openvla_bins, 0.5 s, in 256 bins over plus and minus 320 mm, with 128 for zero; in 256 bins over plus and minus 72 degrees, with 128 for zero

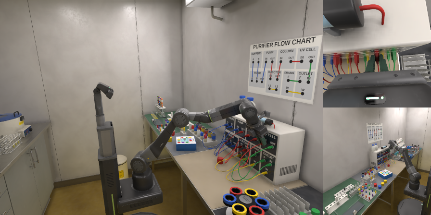R 562 194 1059, 51 80 33, 26 22 -94, 13. Base. Camera 683, -4 -97 -23

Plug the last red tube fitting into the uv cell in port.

125 129 127 128 128 128 64 128 128 128
